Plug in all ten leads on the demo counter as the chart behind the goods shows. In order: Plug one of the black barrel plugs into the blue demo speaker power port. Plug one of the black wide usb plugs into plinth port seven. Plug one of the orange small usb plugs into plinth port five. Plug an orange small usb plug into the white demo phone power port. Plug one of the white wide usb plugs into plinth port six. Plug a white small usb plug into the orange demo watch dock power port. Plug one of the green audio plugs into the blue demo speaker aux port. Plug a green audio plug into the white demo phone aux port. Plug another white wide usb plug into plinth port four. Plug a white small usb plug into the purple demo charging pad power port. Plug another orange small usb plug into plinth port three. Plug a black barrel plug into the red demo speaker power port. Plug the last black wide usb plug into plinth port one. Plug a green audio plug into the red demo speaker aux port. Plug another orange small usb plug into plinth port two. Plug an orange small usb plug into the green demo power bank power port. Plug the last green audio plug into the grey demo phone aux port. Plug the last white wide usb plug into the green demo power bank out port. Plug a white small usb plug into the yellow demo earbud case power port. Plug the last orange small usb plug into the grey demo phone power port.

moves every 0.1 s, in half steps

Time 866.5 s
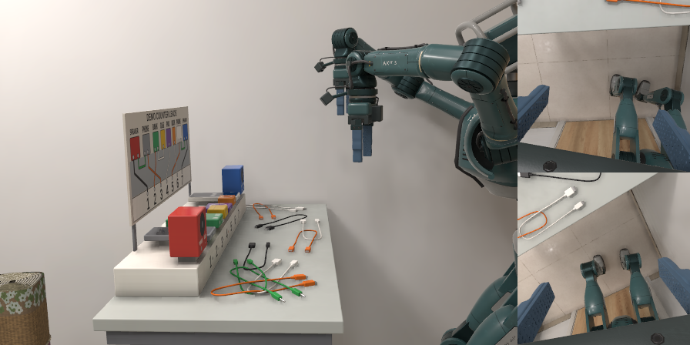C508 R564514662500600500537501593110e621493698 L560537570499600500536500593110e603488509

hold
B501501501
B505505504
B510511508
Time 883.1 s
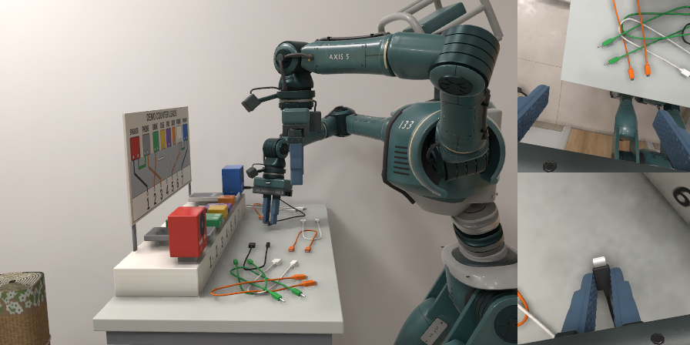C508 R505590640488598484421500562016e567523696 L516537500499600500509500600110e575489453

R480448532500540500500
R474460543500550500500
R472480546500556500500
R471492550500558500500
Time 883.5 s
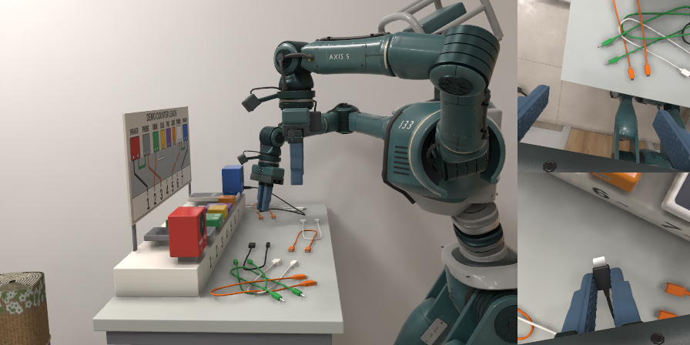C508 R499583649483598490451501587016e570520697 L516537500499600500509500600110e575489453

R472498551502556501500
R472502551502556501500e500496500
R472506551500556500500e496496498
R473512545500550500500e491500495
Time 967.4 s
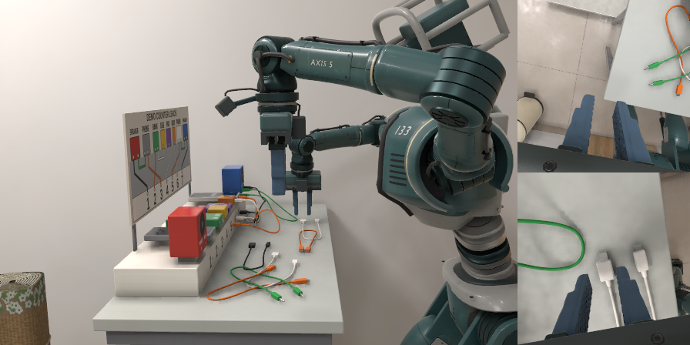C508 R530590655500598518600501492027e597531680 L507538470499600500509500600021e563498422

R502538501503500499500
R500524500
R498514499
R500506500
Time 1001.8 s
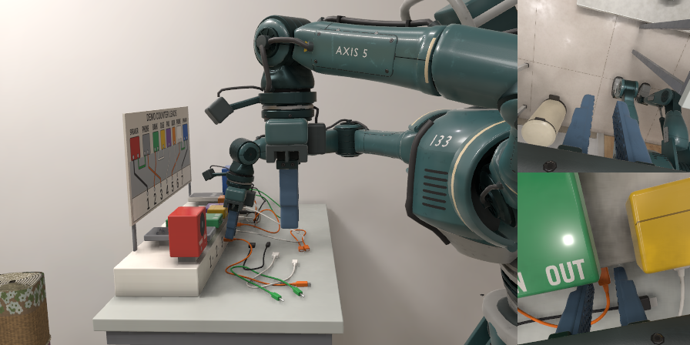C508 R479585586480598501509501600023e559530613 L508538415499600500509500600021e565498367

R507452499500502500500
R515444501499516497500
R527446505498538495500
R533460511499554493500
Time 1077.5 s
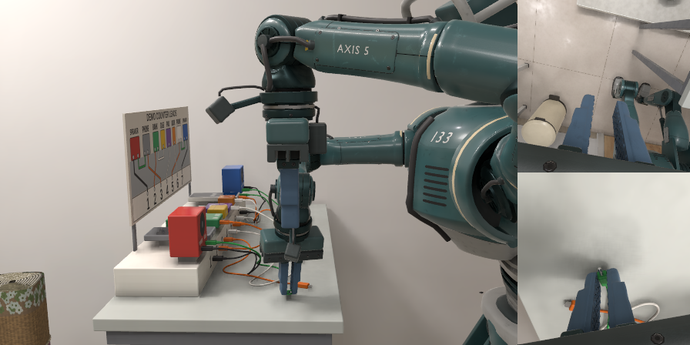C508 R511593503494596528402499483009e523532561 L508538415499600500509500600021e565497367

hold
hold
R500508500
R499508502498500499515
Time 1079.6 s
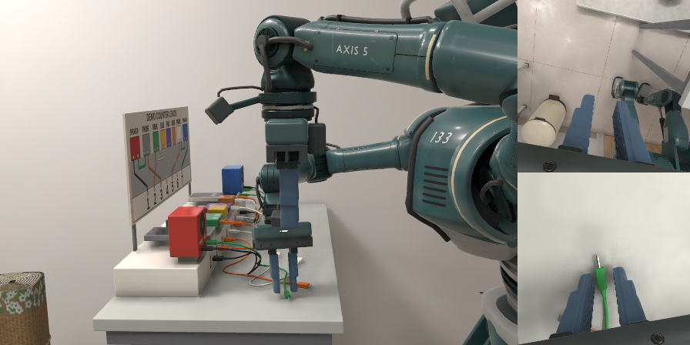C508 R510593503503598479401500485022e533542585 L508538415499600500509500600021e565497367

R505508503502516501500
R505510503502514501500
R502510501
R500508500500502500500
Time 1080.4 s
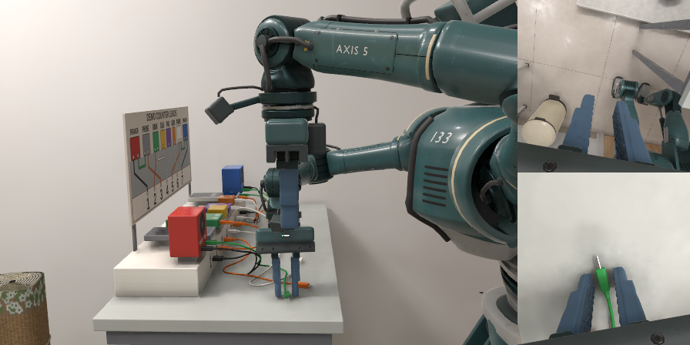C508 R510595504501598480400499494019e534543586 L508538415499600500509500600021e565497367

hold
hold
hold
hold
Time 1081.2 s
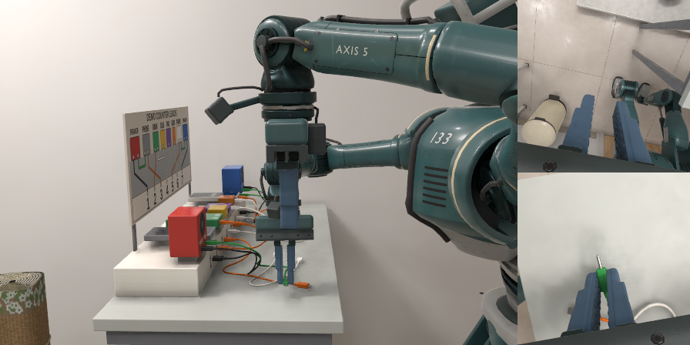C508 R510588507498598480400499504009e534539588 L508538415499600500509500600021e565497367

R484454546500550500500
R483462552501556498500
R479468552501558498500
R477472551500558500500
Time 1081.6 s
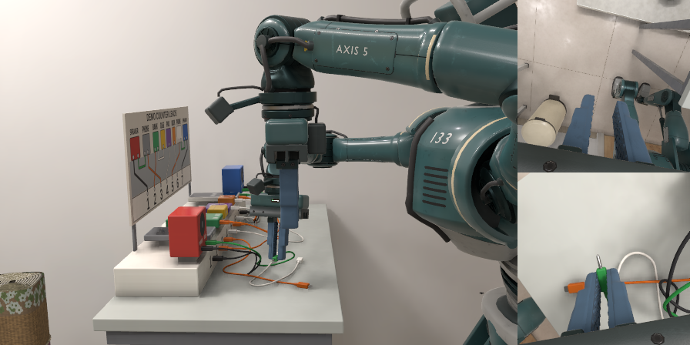C508 R506580518491598482411500545009e539535595 L508538415499600500509500600021e565497367

R472476548500558500500
R468482546500558500500
R465486547500556500500e514482517
R464490546500556500500
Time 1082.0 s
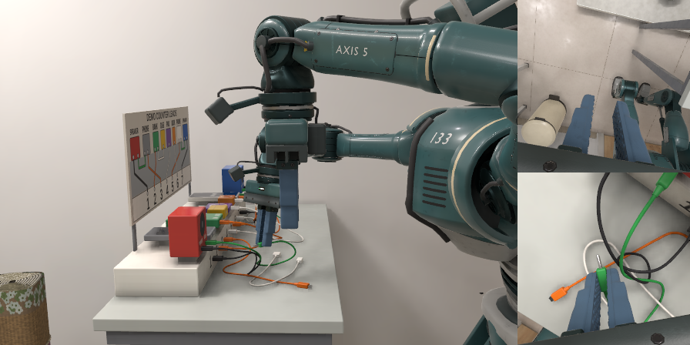C508 R499576528484598487438500579009e543532600 L508538415499600500509500600021e565497367

R462492545500558500500
R460494544500558500500
R456494544500558500500
R453498540502556501500
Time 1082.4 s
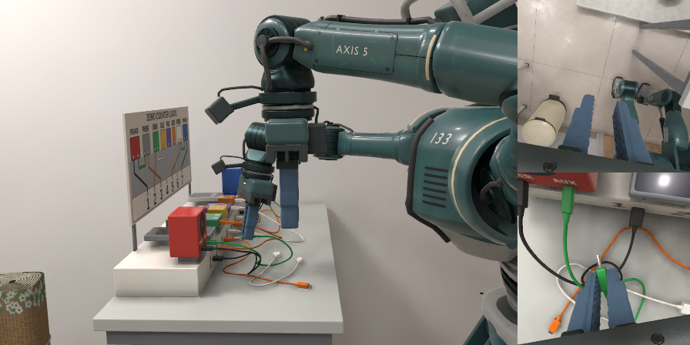C508 R490574538481598495479501598009e544531601 L508538415499600500509500600021e565497367

R452502533502550501500
R454504525499544502500
R466504516499530502500
R477504508502518501500
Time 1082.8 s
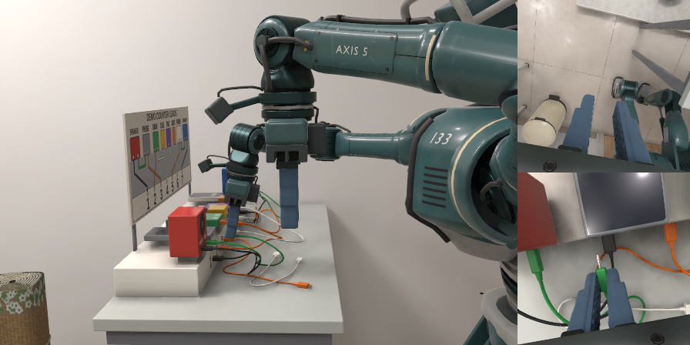C508 R481575543479598501507501600009e542531599 L508538415499600500509500600021e565497367

R489504503
R497502501500502500500
R500500500
hold
hold
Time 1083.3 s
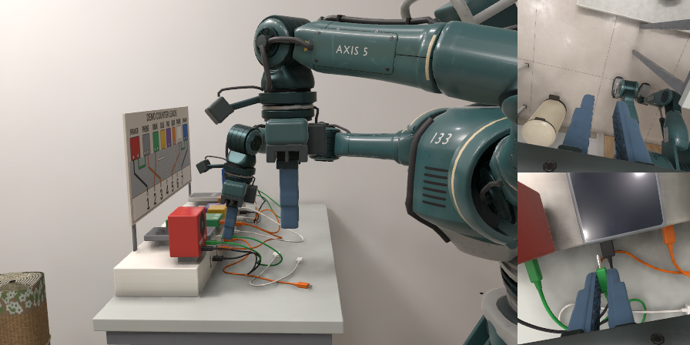C508 R480575544479598502509500600009e541531598 L508538415499600500509500600021e565497367

R496498503
R493498505
R493498505
R493500505498500499500
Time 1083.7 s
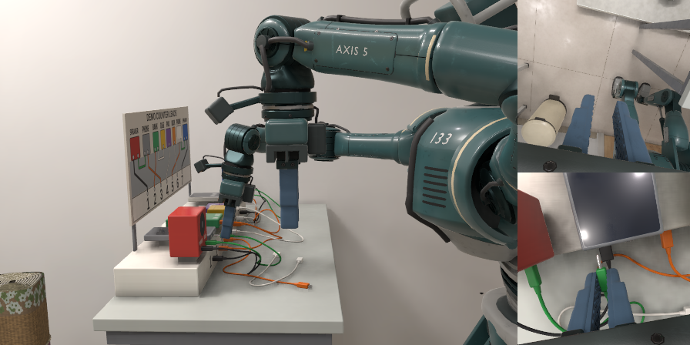C508 R479575544480598501509500600009e541531598 L508538415499600500509500600021e565497367

R492500502
R490500501
R490500501
R490500501
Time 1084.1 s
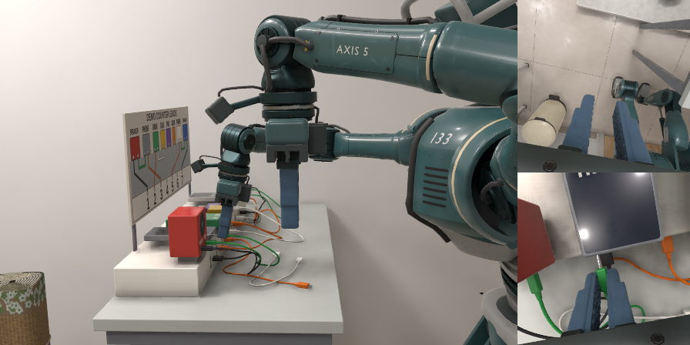C508 R478575545481598501509501600009e540531597 L508538415499600500509500600021e565497367

R487500502
R483500502
R478500502500502504500
R474500502
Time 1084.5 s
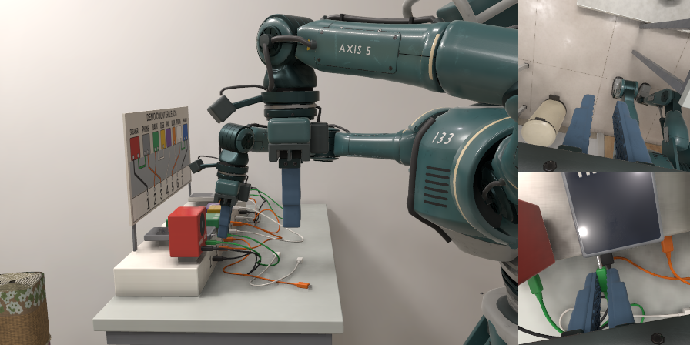C508 R478575545483598501509501600009e540531596 L509537415499600500509500600021e565497367

R496502500500500500500
hold
R496504500
hold
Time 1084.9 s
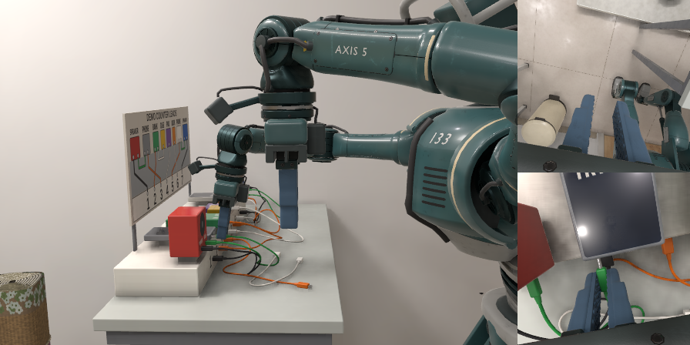C508 R477576545483598501509501600009e539531596 L508538415499600500509500600021e565497367

hold
hold
R501498498
R504498497
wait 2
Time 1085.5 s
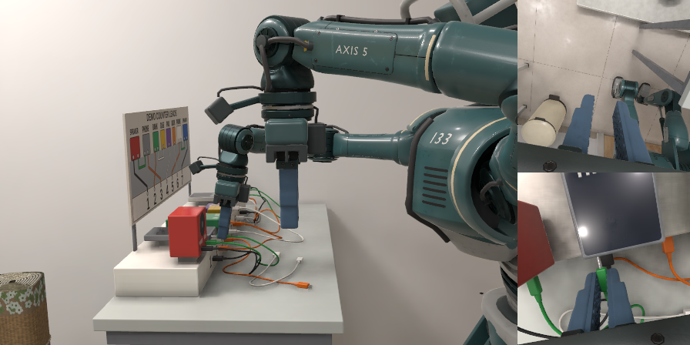C508 R477576545482598501509501600009e540531597 L508538415499600500509500600021e565497367

hold
hold
R504498502501500503500
R506498501501500507500
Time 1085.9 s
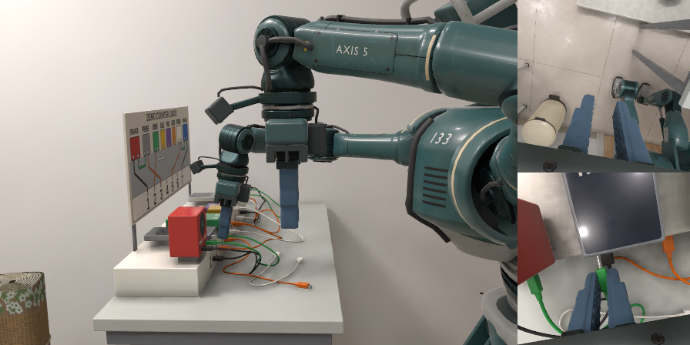C508 R478575545482598501509501600009e540531597 L508538415499600500509500600021e565497367

hold
hold
hold
R500502500
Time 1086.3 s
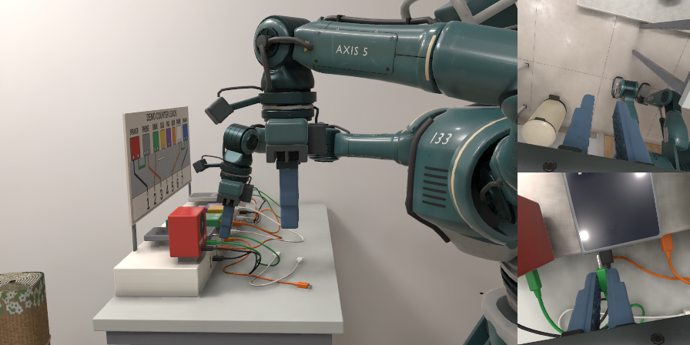C508 R478575545479598501509501600009e541531598 L508538415499600500509500600021e565497367

R500504500501502498500
hold
hold
hold
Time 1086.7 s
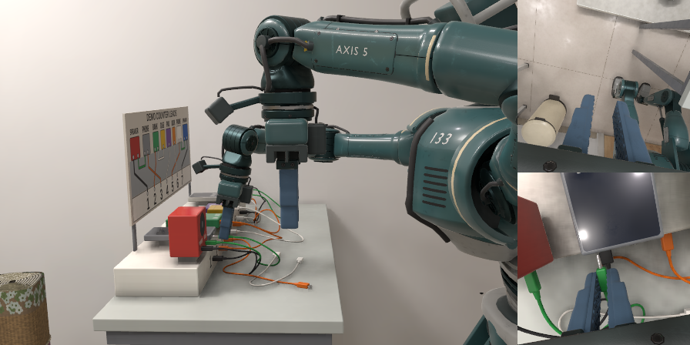C508 R478576545480598502510500599009e541531597 L508538415499600500509500600021e565497367

R499500502499500502500
hold
R496500500
R491500500
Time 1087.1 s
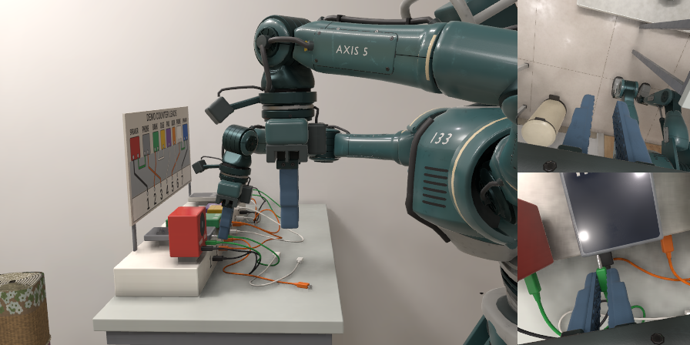C508 R478576545479598501510501599009e541531598 L508538415499600500509500600021e565497367

R488500500
R490500501
R487500502
R486500501
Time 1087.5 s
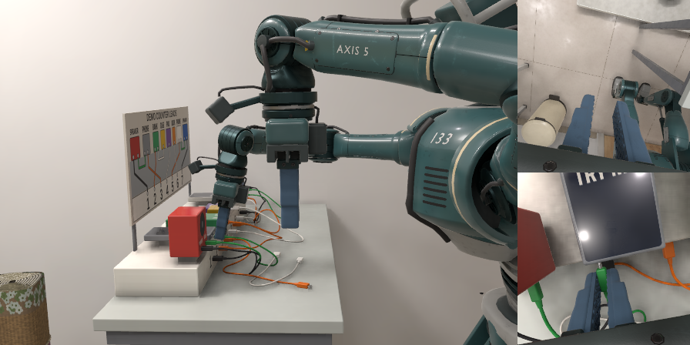C508 R476576545480598501510501600009e540532597 L508538415499600500509500600021e565497367

R486500501
R483500502
R480500503
R478500502500500504500
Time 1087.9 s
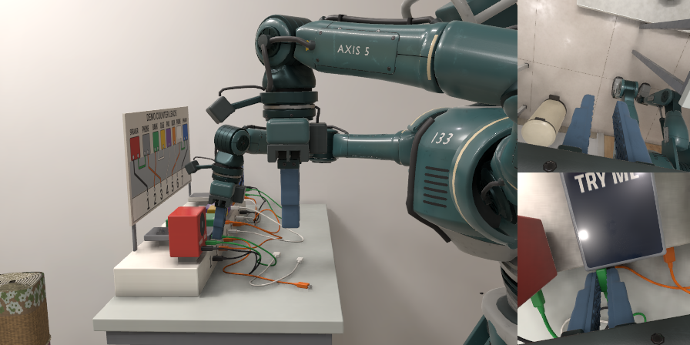C508 R474576545481598501510501600009e539532595 L508538415499600500509500600021e565497367

R480500503
R476500503
R471500503
R496502500501500503500
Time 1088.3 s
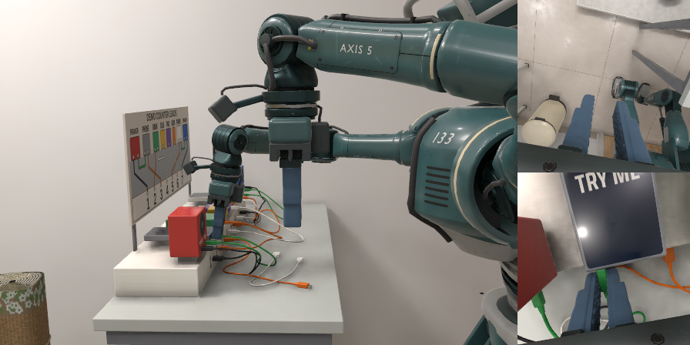C508 R474576545483599501510500600009e538532594 L509537415499600500509500600021e565497367

R496502500499500506500
R496502500
hold
hold
hold
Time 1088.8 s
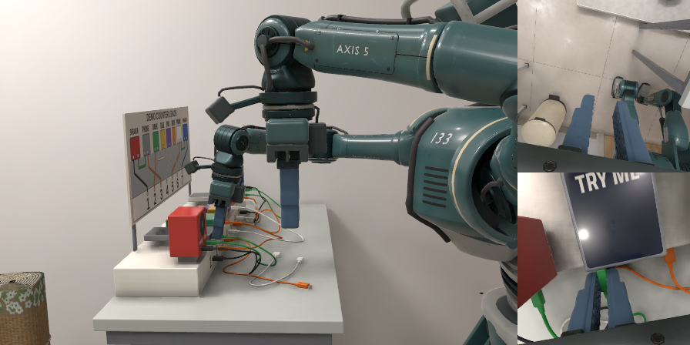C508 R474576545481598501510501600009e539532595 L508538415499600500509500600021e565497367

R496500500500500504500
R497500501
hold
hold
R497500501501500503515
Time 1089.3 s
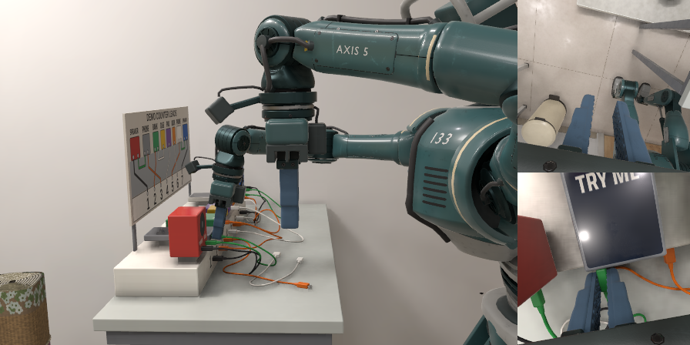C508 R474576545480598501509501600009e539532596 L508538415499600500509500600021e565497367

R497500501501500503511
R500500500
hold
R503496499
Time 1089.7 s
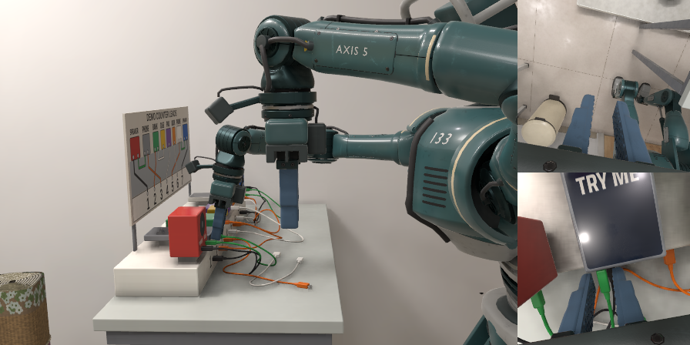C508 R474576545479598501509501600020e539532596 L508538415499600500509500600021e565497367

R503488499
R508476502500504500500
R516464504499508497500
R526464512499522497500
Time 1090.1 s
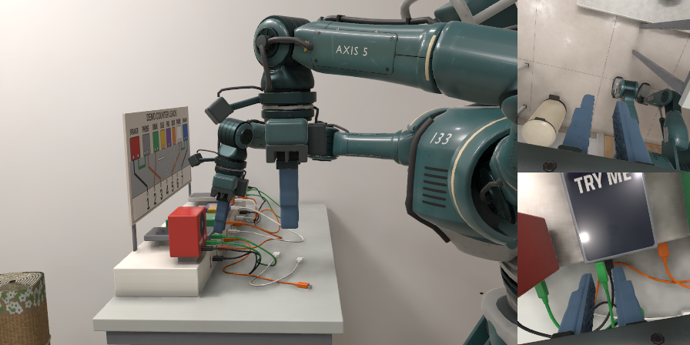C508 R476571546480598502512501599020e540530597 L508538415499600500509500600021e565497367

R533478523499542497500
R539492533498558495500
R542498536498562492500e522492523
R542500536497564494500
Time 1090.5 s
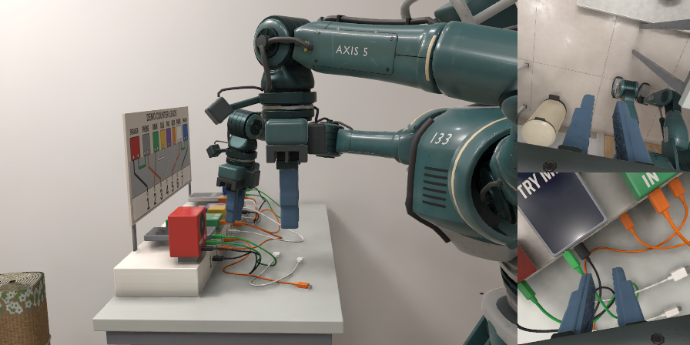C508 R484568552485599507549501587020e544528601 L508538415499600500509500600021e565498367

R540500535497564494500
R540500535496564495500
R540500535496564495500
R538500534496566495500
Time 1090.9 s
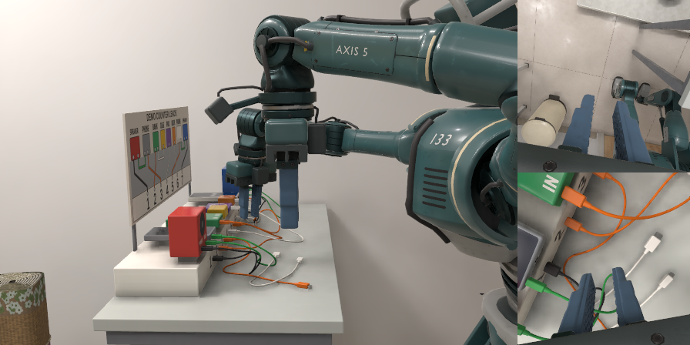C508 R493568560493599509585501553020e549529606 L508538415499600500509500600021e565498367

R539502533495564497500
R539502533494564499500
R539502533494564499500e541496529
R536506531494560499500
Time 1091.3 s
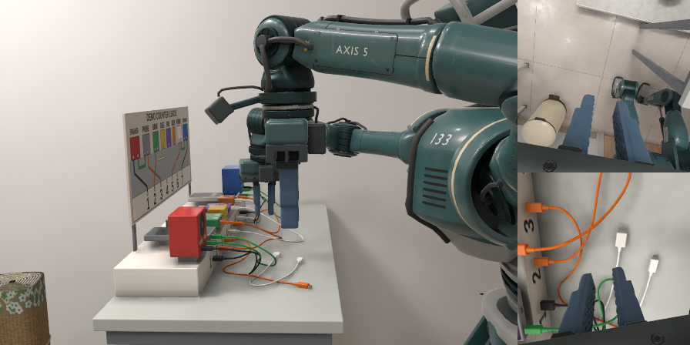C508 R502568567498600507600501507020e557529612 L508538415499600500509500600021e565498367

R533512527494554499500
R525518521496542500500
R514520512498524499500
R506516506498510499500
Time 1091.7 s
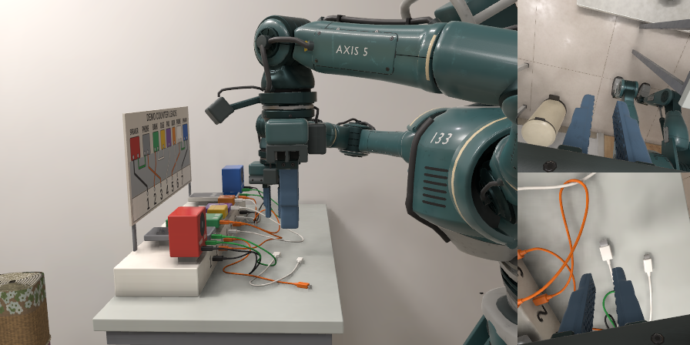C508 R508571571500600504597501476020e564531616 L508538415499600500509500600021e565497367

R502508501500504500500
R500502500
hold
hold
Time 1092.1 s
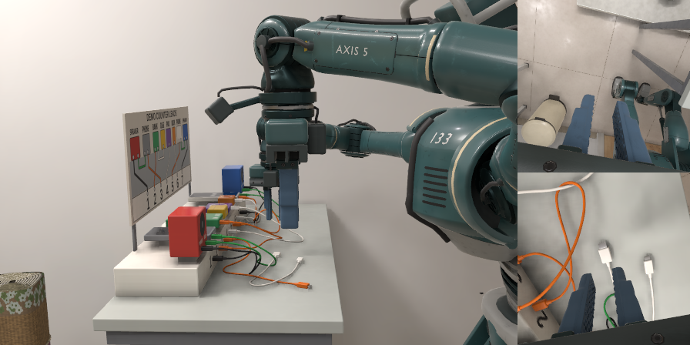C508 R508573571500600504597501474020e565531616 L508538415499600500509500600021e565497367

R499506497508496498507
R500516496518492496500
R498538495521492495500
R498560495518494496500
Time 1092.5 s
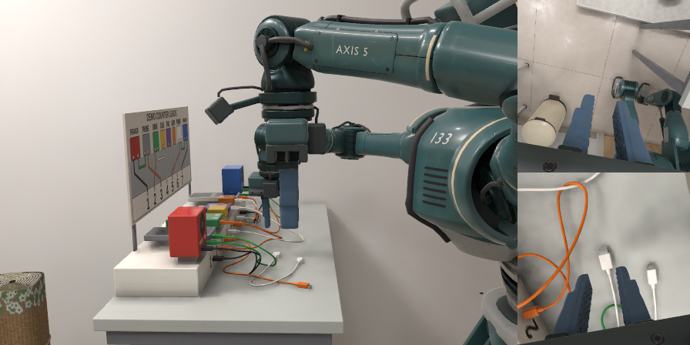C508 R508579570503599516598501479027e560532614 L508538415499600500509500600021e565497367

R499568497511496497500
R501564498
R500554500
R500542500
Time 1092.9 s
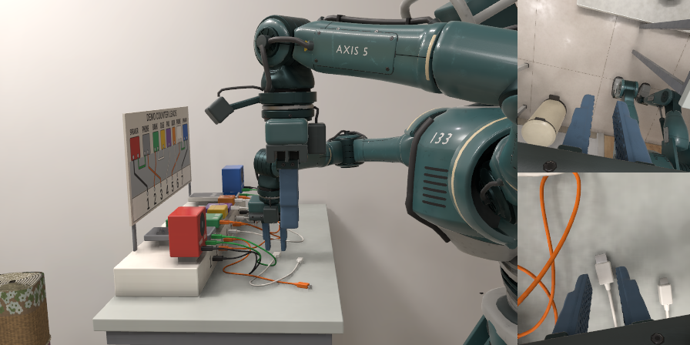C508 R507592570504598519598500480027e558537613 L508538415499600500509500600021e565497367

R500528500
R500516500
R500506500
R500502500
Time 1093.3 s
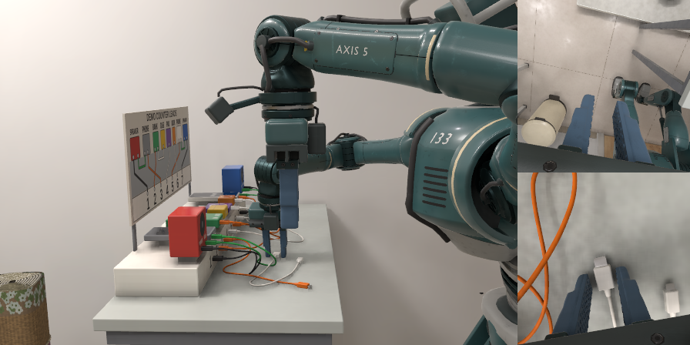C508 R507595570504598519598500480027e559539613 L508538415499600500509500600021e565497367

hold
hold
R500500500500500500473
hold
hold
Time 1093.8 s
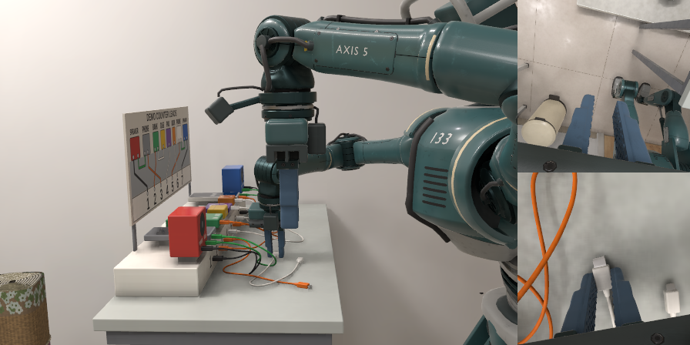C508 R507595570504598519598500480016e559539613 L508538415499600500509500600021e565497367

hold
hold
hold
R500486500
R499470502500496500500e501482503
